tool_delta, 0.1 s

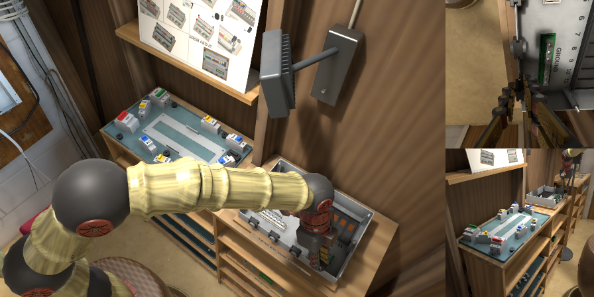R 237 832 274, 22 96 -18, 62 0 78, 13. Base. Camera 919, -1 79 61, 100 1 0

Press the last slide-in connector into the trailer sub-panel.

R500500503500500500487 B500500500
